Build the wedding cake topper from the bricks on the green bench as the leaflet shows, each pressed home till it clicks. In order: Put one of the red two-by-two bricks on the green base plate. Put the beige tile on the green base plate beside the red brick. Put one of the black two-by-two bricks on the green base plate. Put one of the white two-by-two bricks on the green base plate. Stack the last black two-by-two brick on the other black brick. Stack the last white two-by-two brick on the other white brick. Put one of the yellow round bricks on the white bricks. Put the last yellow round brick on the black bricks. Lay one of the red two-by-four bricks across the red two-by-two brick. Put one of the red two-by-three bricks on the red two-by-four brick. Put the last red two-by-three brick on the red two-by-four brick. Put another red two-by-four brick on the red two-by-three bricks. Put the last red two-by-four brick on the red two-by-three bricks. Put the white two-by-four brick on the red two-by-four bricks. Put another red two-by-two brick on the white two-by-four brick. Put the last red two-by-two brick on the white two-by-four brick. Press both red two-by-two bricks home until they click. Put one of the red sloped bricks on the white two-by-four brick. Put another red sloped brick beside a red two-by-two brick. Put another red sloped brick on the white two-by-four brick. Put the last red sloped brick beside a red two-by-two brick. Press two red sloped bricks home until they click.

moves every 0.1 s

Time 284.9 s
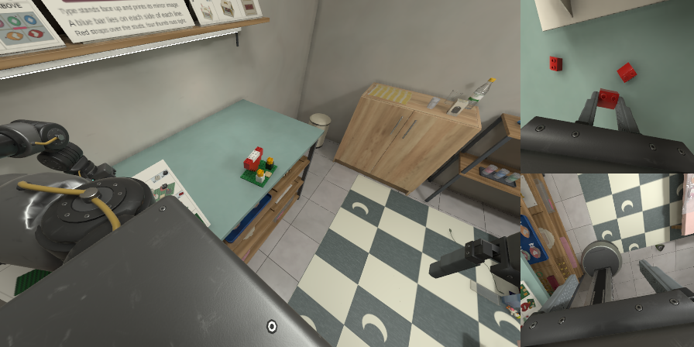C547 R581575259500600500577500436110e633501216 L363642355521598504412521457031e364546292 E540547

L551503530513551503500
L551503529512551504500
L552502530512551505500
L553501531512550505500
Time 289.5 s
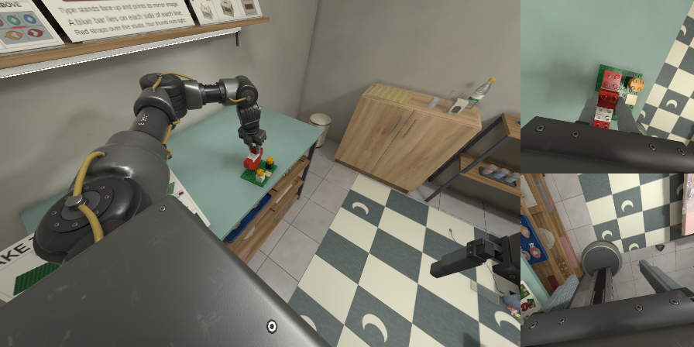C547 R581574259500600500577500436110e633501216 L495631409510598519587500451031e439549366 E540547

L501508498
L500511499
L499513499
hold
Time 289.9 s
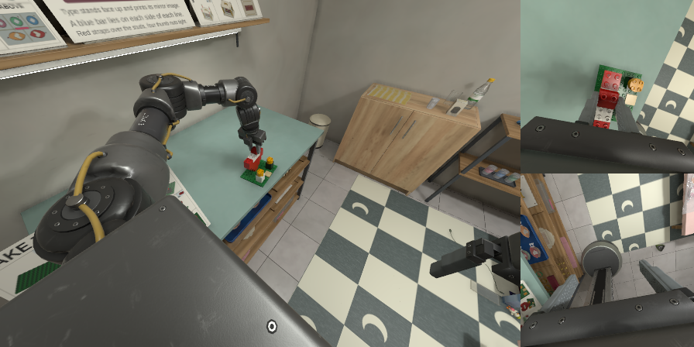C547 R581574260500600500577500436110e633501217 L495631410511597519587500451031e439550367 E540547

hold
hold
L500507499499500501500
L500502498500500500500
L501501498
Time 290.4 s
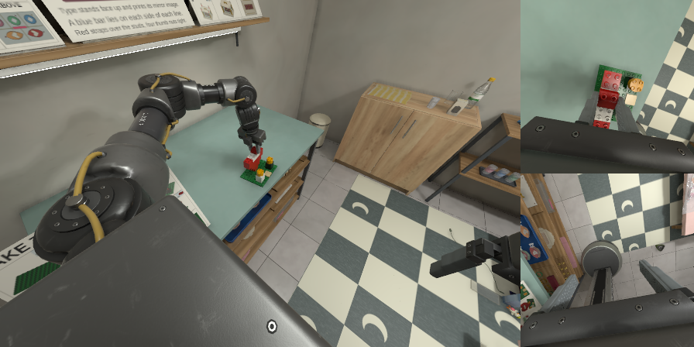C547 R581574259500600500577500436110e632501216 L494631408511597519587500451031e438549366 E540547

hold
L501501498
hold
hold
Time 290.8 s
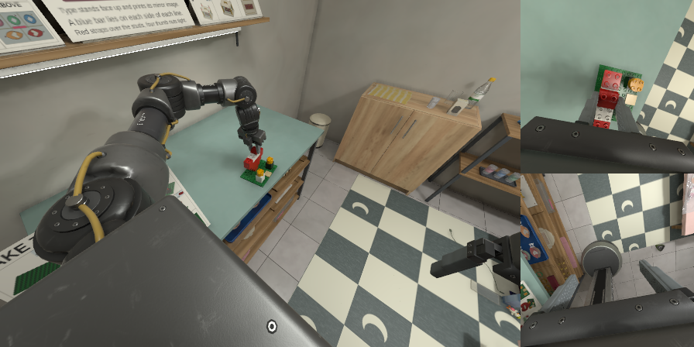C547 R581574259500600500577500436110e633501216 L494631408511597520587500451031e438549366 E540547

hold
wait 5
L501499499
L501497499
L503497499499500501500
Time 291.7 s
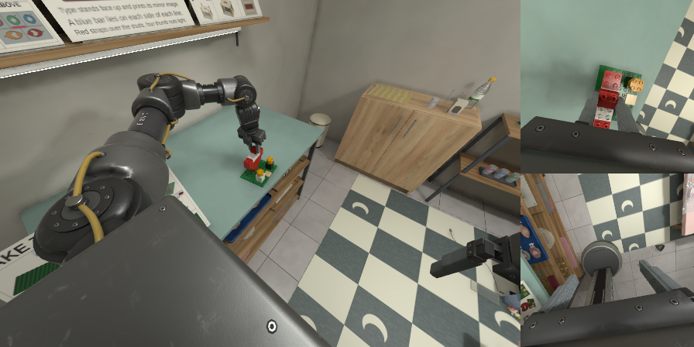C547 R581574259500600500577500436110e633501216 L494630408511597519587500451031e438549366 E540547

hold
L504501498
L502502498
L501504498
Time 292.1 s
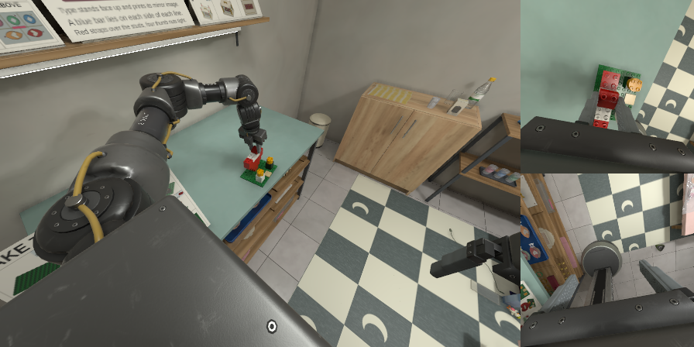C547 R581574259500600500577500436110e633501216 L495630408510598519587500451031e439549366 E540547

L500505499
L500507499
L501507499499500501500
L500509499
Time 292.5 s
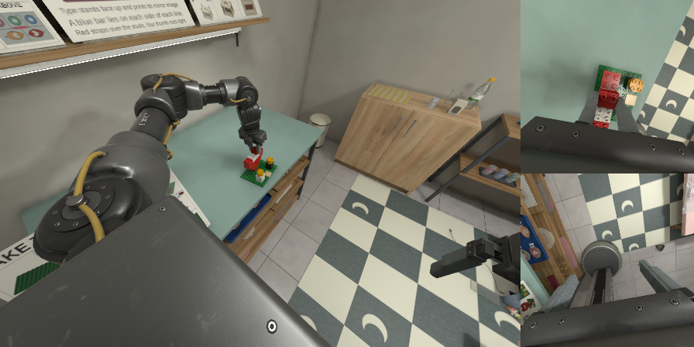C547 R581574259500600500577500436110e633501217 L495631409510598519587500451031e439550367 E540547

L500511499
L500511499500500500500
hold
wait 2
L501505499
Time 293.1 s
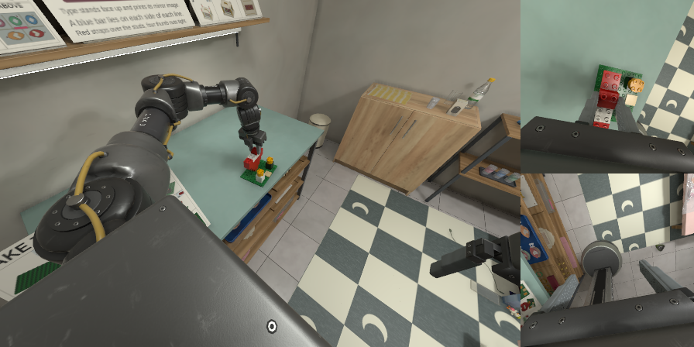C547 R581574260500600500577500436110e633501217 L495632409510598519587500451031e439550367 E540547

L501502499500500500510
L501501499
hold
hold
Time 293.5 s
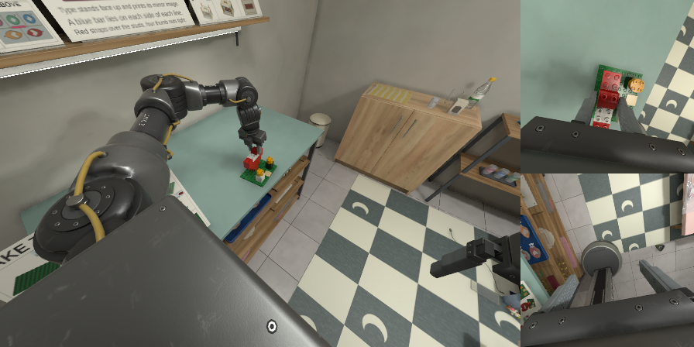C547 R581574259500600500577500436110e633501216 L495632409510598519587500451041e439550366 E540547

L502499498
L501491497
L499482495500501500511
L489478490500506497500
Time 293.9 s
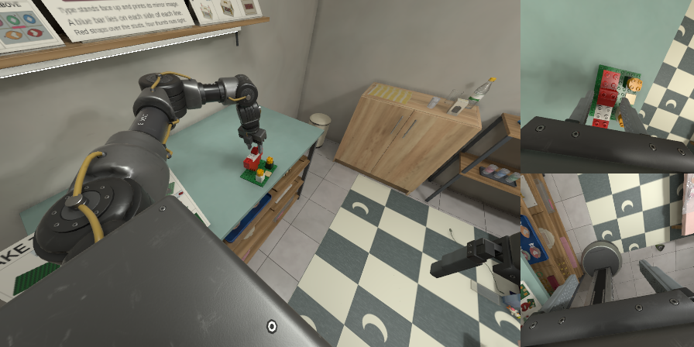C547 R581574259500600500577500436110e633501216 L495630408510598519587500451047e438548366 E540547

L476481485501510495500
L456493486501510496500
L441504489499508498500
L432512492498506499500
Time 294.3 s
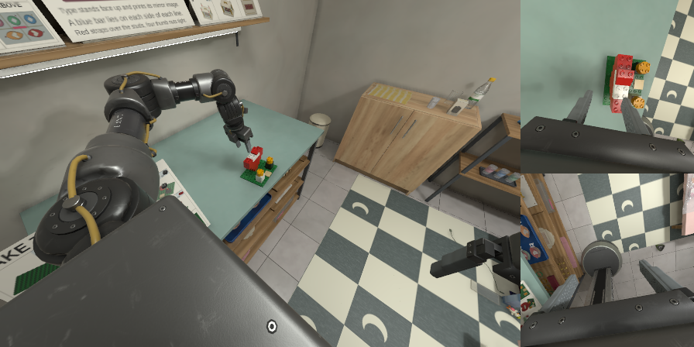C547 R581574259500600500577500436110e633501216 L479625404517597518580497440052e419548360 E540547

L431512493498505500500
L433511492498505501500
L433510489498505501500
L433510484498506501500
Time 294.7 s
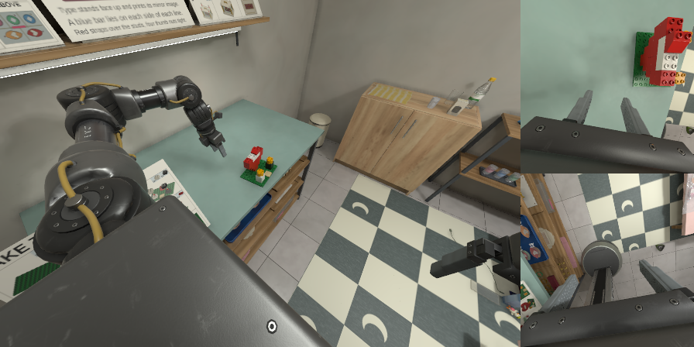C547 R581574259500600500577500436110e633501216 L452629401519597514575495434052e399551348 E540547

L433511480499507501500
L437511475499507501500
L440511470500507501500
L442510464501508501500e467505456
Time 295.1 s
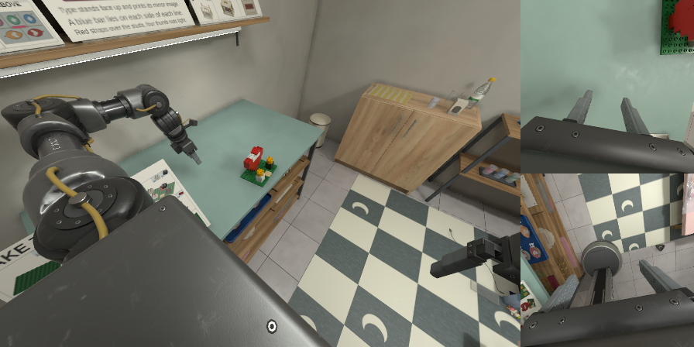C547 R581574259500600500577500436110e633501216 L426633392519598512569495427052e383552332 E540547

L443510460501509502500e469506456
L446511456501509502500e472505455
L450513455501508502500e477500455
L462516459501506501500e482501465
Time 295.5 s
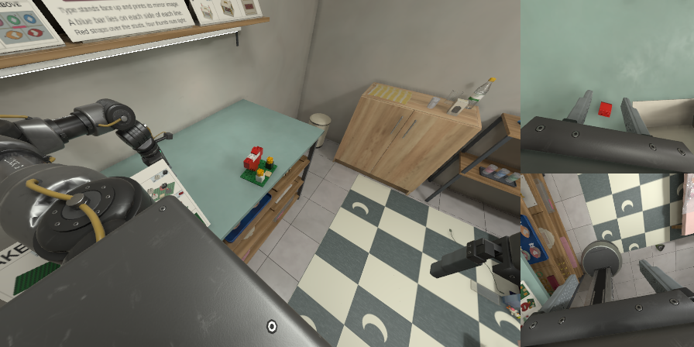C547 R581574259500600500577500436110e633501216 L403638376518598512559499420052e370553311 E540547

L476518469500504501500e491503478
L489519481500503501500e497504494
L497517492
L502511498
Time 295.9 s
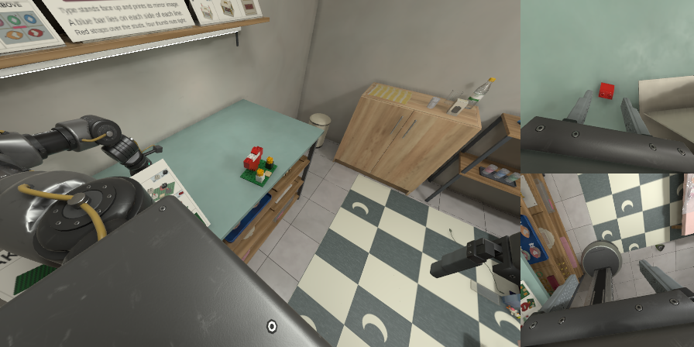C547 R581574259500600500577500436110e633501216 L396644368517598511556500417052e367554303 E540547

L502505499
hold
hold
hold
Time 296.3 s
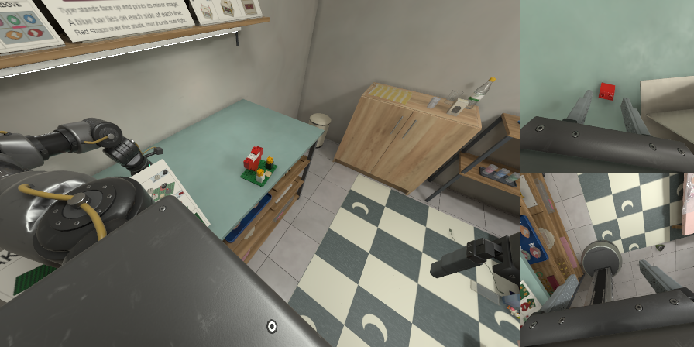C547 R581574259500600500577500436110e633501216 L396646368517598512556500417052e367554304 E540547

hold
L504500499
hold
L503499499
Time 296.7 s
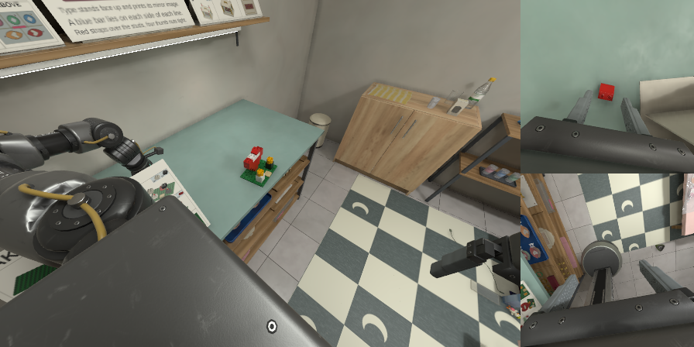C547 R581574259500600500577500436110e633501216 L396646368517598511556500417052e367554304 E540547

hold
hold
hold
L502508499
L503516499
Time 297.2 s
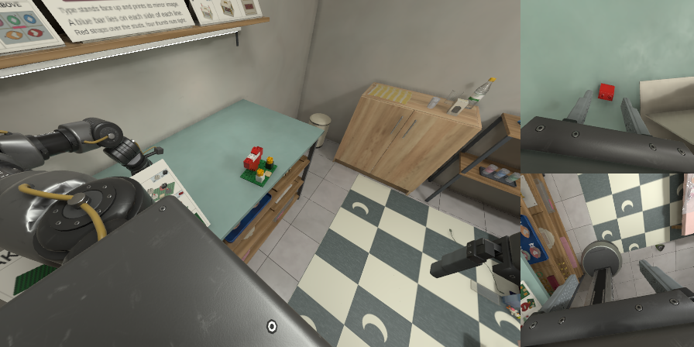C547 R581574259500600500577500436110e633501216 L396646368517598511556500417052e367554304 E540547

L503522500
L504523500
L503519500
L503513499
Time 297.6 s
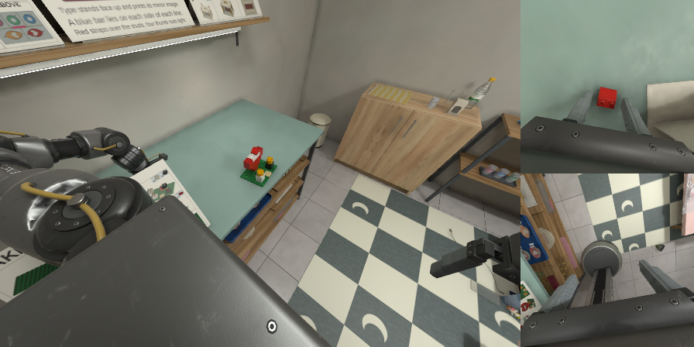C547 R581574259500600500577500436110e633501216 L397655368517598511556500417052e369555307 E540547

L503507499
L503504498e504506509
hold
hold
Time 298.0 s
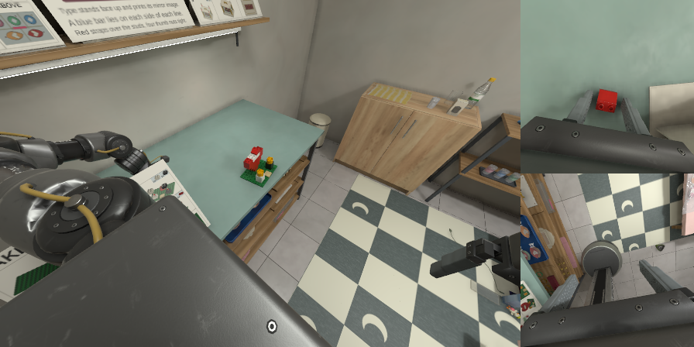C547 R581574259500600500577500436110e633501216 L397657368517598511556500417052e369557308 E540547

hold
L501500499500500500460
L501500499500500500460
L502500498500500500460
L502500498500500500461
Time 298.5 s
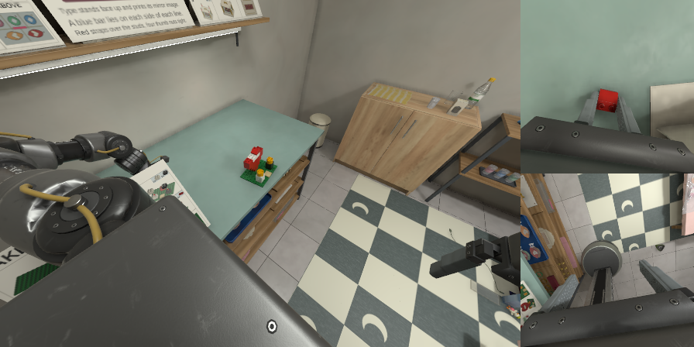C547 R581575259500600500577500436110e633501216 L397657368517598512556500417031e369557308 E540547

hold
hold
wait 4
L502492499
L502481500499498500500
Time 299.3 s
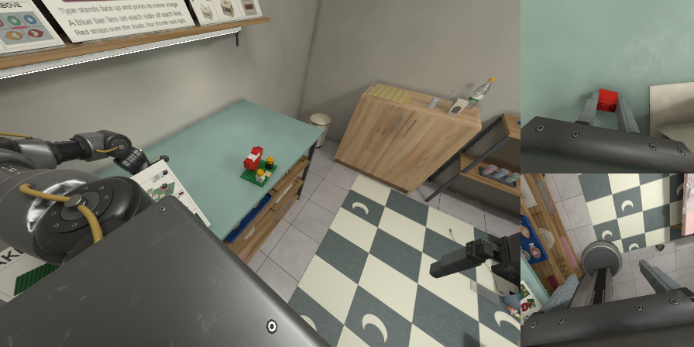C547 R581574259500600500577500436110e633501216 L397656368517598512556500417031e369556307 E540547

L506466508495490498500
L514458519492483497500
L530465530492481497500e519498542
L545478537494484498500e526501552
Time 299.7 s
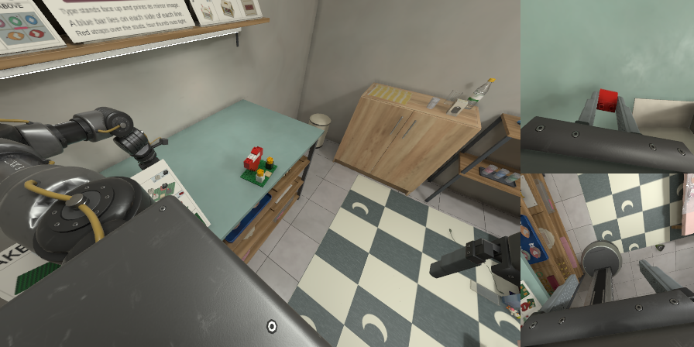C547 R581574259500600500577500436110e633501217 L403642377518598507572492431031e371554313 E540547

L556486538497489499500e530499554
L559487535500494499500e531496548
L560486531503497500500e531496543
L560485529504498500500
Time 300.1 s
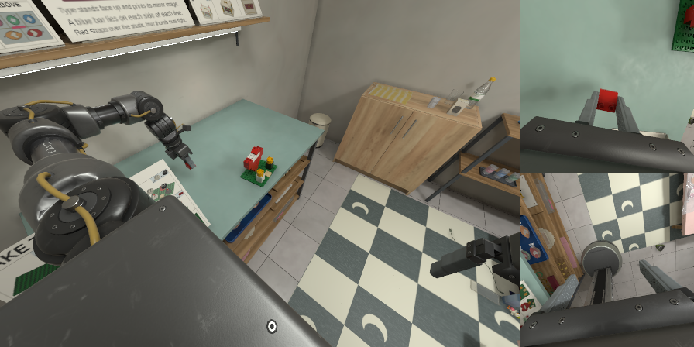C547 R581574259500600500577500436110e633501216 L426636391518598510577492437031e382553331 E540547

L560486528504499500500
L560487528504499500500
L559486529504499500500
L558485528504498501500
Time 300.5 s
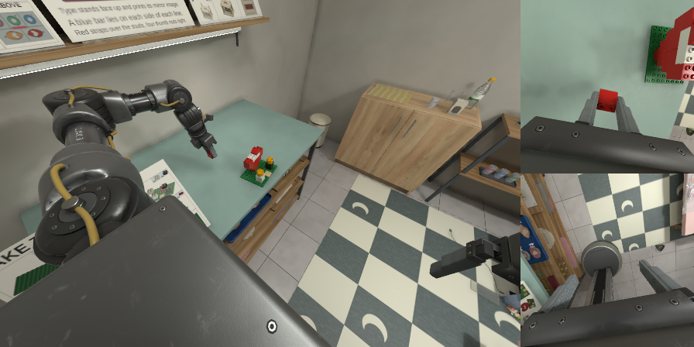C547 R581574259500600500577500436110e633501216 L449631403518597515578495438031e396551345 E540547

Re488493519 L558482527502496501500e547490534
L559480525501494502500
L560479521500493502500
R502501499 L562483514500493503500
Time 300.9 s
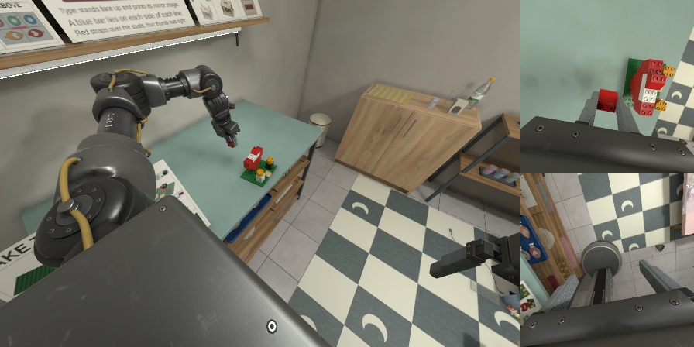C547 R581575259500600500577500436110e633501216 L471623413514597517583498444031e416546359 E540547

L565486508500494502500e558488521
L563490504500495502500e556487516
L555497503500496501500
L542506501500497501500
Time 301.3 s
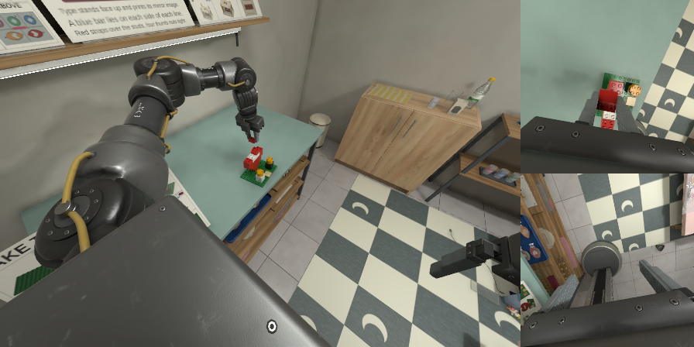C547 R581575259500600500577500436110e632501216 L494620416511598518587500450031e440540366 E540547

L526513501500498501500
L513515501
L504511500
hold
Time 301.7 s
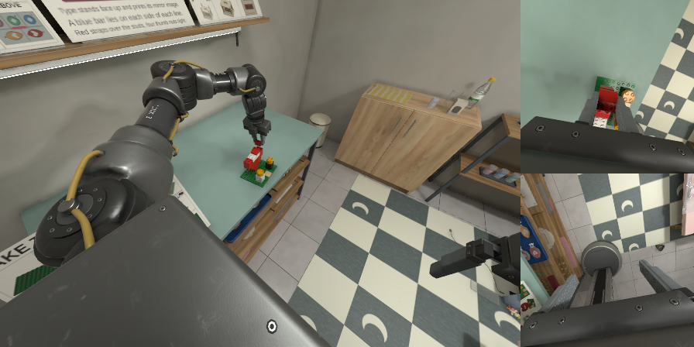C547 R581574259500600500577500436110e633501216 L499625416510598518587500451031e448543367 E540547

hold
hold
hold
hold
hold
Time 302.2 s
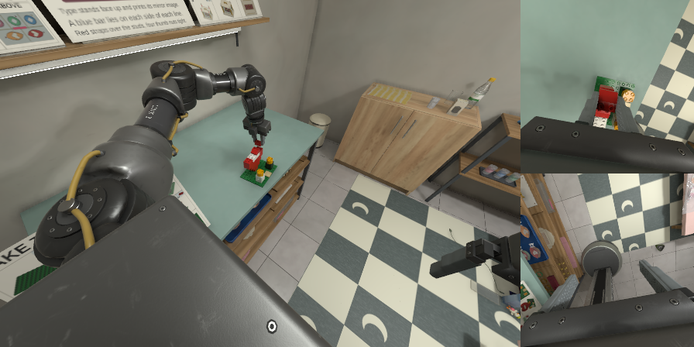C547 R581574259500600500577500436110e633501216 L499625416510598518587500451031e448543367 E540547

L499501498
hold
hold
hold
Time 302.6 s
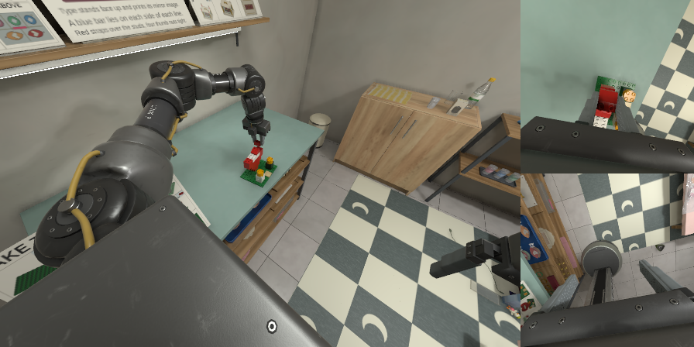C547 R581574259500600500577500436110e633501216 L499625416510598518587500451031e447543367 E540547

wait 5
L501502498
L501504498
L501509498
L501512499
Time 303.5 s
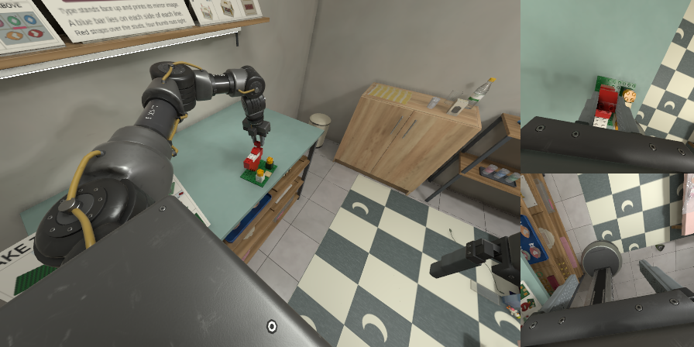C547 R581574259500600500577500436110e633501216 L499626416510598518587500451031e447544367 E540547

L501513498
L501510498
L501507497500499499500
L501504498
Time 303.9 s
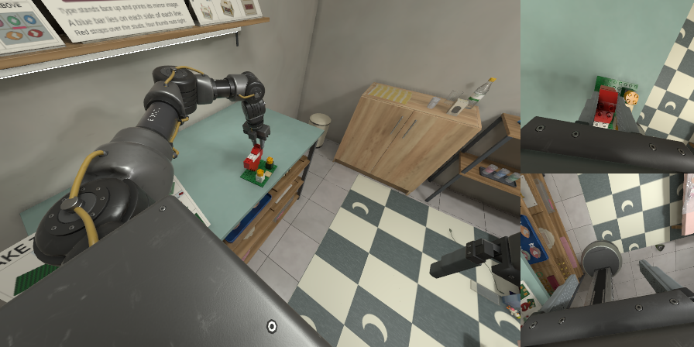C547 R581574259500600500577500436110e633501216 L499630416510598518587500451031e447546367 E540547

L500503498500500500500
L501504498
L500505498
L500505498499500501500
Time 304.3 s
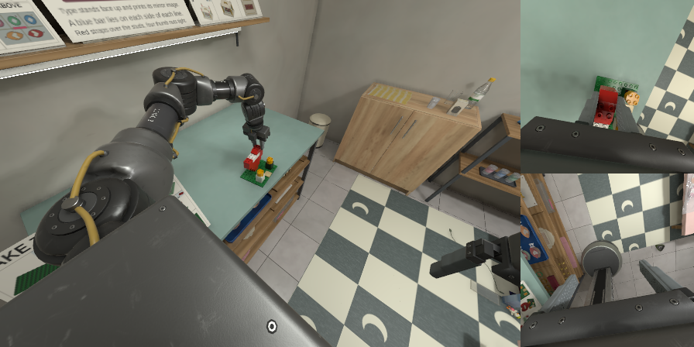C547 R581574259500600500577500436110e633501216 L499631416510598518587500451031e447546367 E540547

hold
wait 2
L500503498
L501501499500500500510
hold
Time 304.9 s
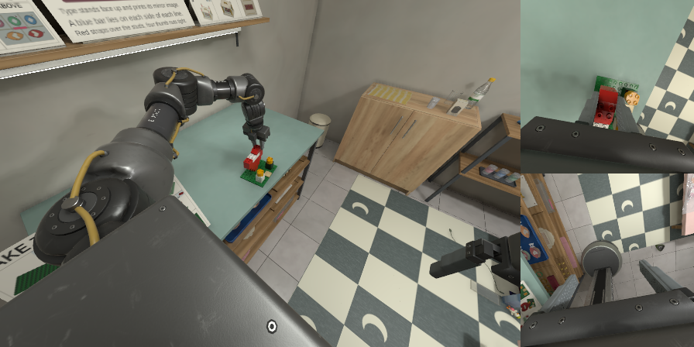C547 R581575259500600500577500436110e633501216 L499631416510598518587500451031e447546367 E540547

hold
hold
L501499498
L500491497500499500500
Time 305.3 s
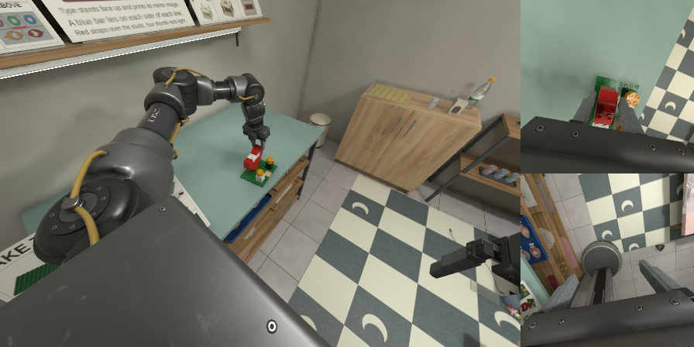C547 R581574259500600500577500436110e633501216 L499631416510598518587500451041e447546367 E540547

L496482495500496498511
L482474490501486494500
L465473484502476489500
L448485483502472487500
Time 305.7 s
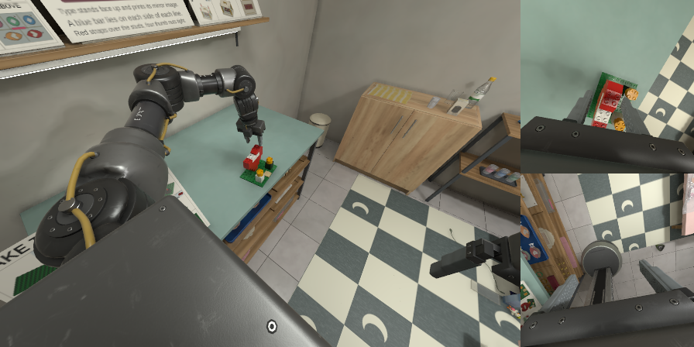C547 R580575259500600500577500436110e632501216 L491622413514597522594494467052e434544365 E540547

L438500485500474489500
L433511488498478493500
L435512491498483496500
L434512493498487498500
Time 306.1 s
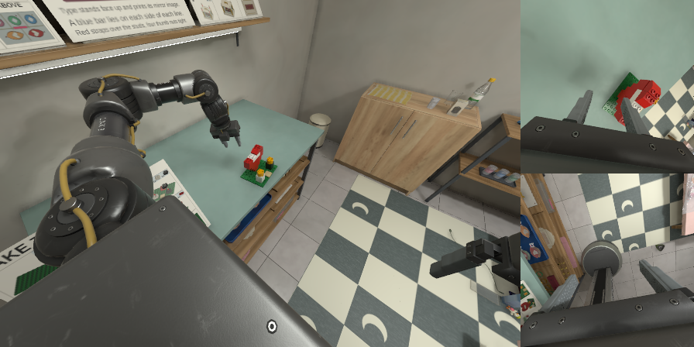C547 R581574259500600500577500436110e633501216 L466624408518595527598483497052e408548354 E540547

L433511493497489499500
L432510492496489500500
L433511489496489501500
L435511483495485500500
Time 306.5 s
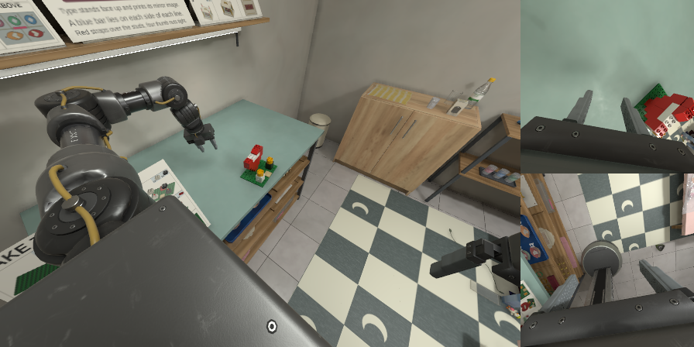C547 R581574259500600500577500436110e633501216 L439628406514596525598482513052e392551342 E540547

L436511476494481499500
Re488493519 L441509469493477499500e472508468
L443509462492473499500
L448508457492470498500
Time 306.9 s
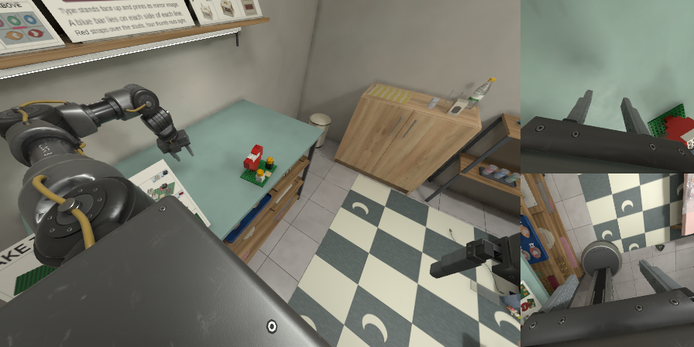C547 R581574259500600500577500436110e633501216 L414632395509598520589483543052e380554328 E540547

Re488493519 L448509451491467498500e477493465
L452508448491465499500e480483465
L455506446491465500500e484476468
L458505445492463500500e485482466
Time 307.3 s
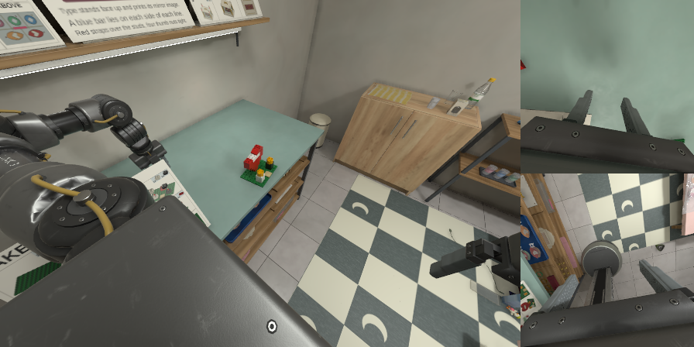C547 R581574259500600500577500436110e633501216 L396635378504599513564487576052e371549312 E540547

L459505442492461500500e488482467
L461505442493461501500
L462505441493461502500
L462506440494462503500
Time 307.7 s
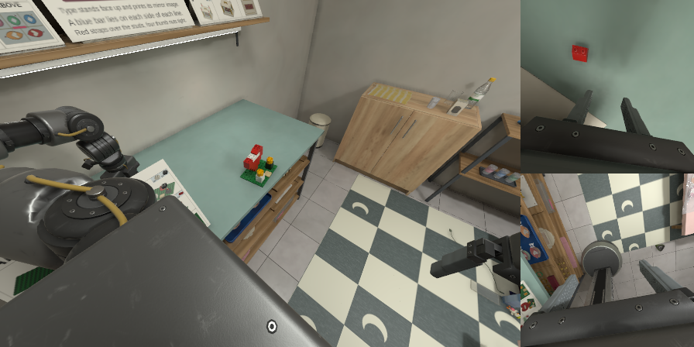C547 R581574259500600500577500436110e633501216 L377637353498600503509497600052e365542295 E540547

L462505441494463504500e496488474
L460505440494463506500
L459504441494463507500
L457504443494465509500
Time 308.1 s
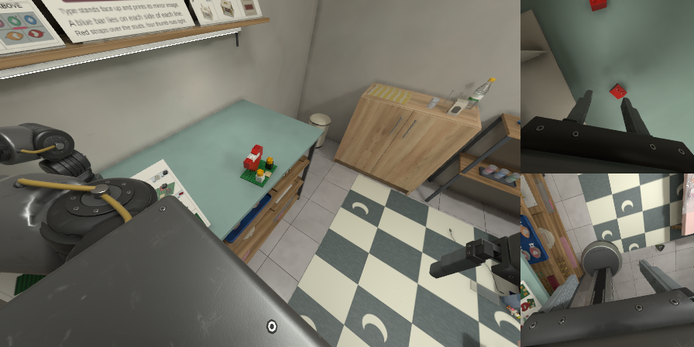C547 R581575259500600500577500436110e633501216 L360639330492599493459503591052e363536280 E540547

L455504446494469510500e498506486
L450504450493476511500
L448504456493483512500
L453507467492491512500
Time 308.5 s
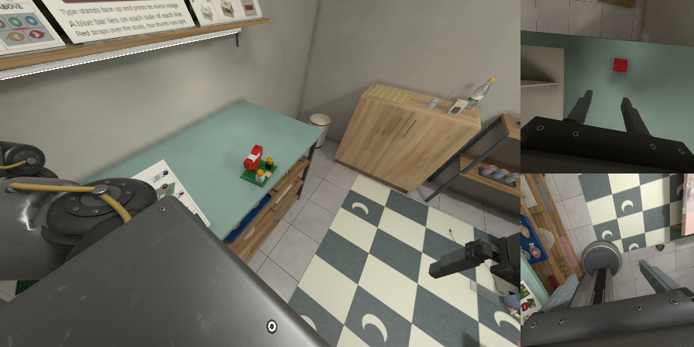C547 R581575259500600500577500436110e633501217 L341641310483596480430502571052e363536273 E540547

L463511476493496509500
L477514487495500506500
L488514493
L497509498499501501500
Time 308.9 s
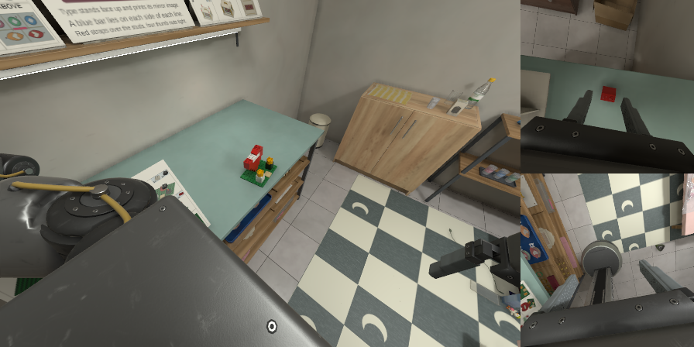C547 R581575259500600500577500436110e633501216 L329645303475593473427501568052e363538276 E540547

L501504498
hold
hold
hold
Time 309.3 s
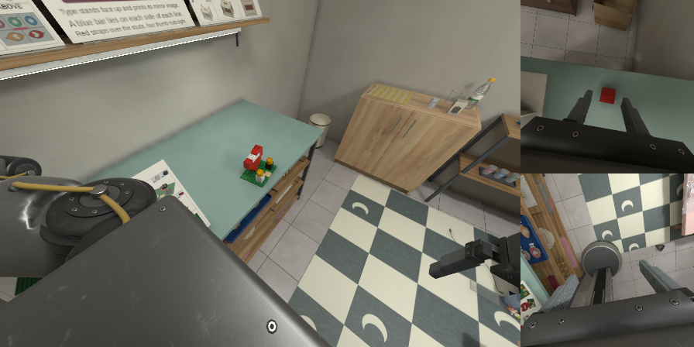C547 R581575259500600500577500436110e633501216 L329646303475593472427501569052e363539276 E540547

hold
hold
L503500499
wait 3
L501508499500499500500
L500515499500498500500
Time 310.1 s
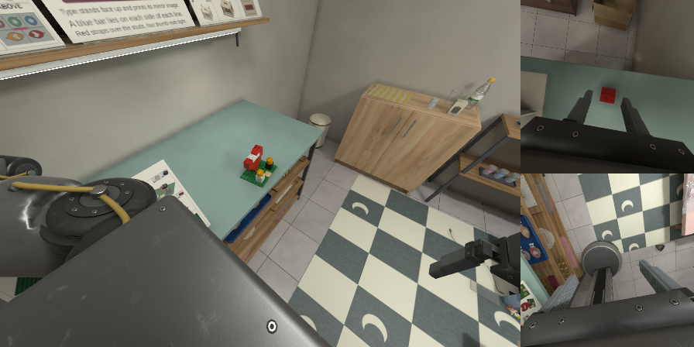C547 R581575259500600500577500436110e633501216 L329647303475593472427501568052e363540277 E540547

L499521498
L499522497
L500519497
L501513497
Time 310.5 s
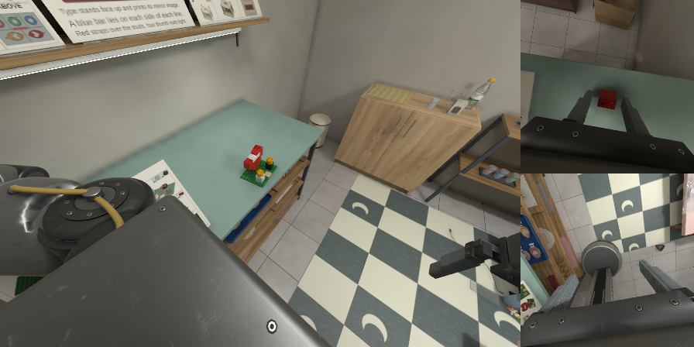C547 R581575259500600500577500436110e633501216 L328655303475593472426501567052e363545279 E540547

L502507497
L502504497
hold
hold
